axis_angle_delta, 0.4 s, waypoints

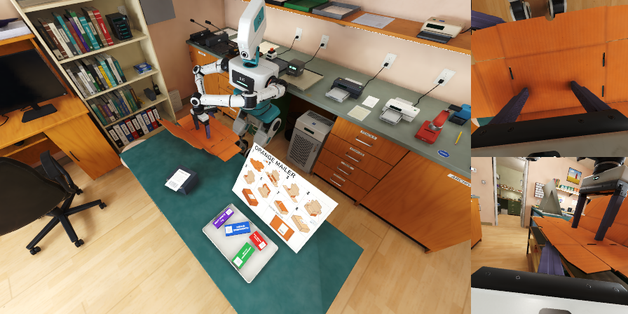R 384 -50 -23, 38 92 -10, 92 -38 4, 0. L 535 1 15, 0 0 -100, 3 100 0, 110. Base. Camera 1071 855 920, -45 -46 -77, -70 72 -2

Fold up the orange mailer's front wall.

right position: 0.0 0.0 1.1; rotation: 0.25 0.94 0.24 0.1
left position: 0.0 0.0 -1.0; rotation: -0.74 0.55 -0.38 0.3; gripper: 11.0
base: 0.0 0.0 0.0
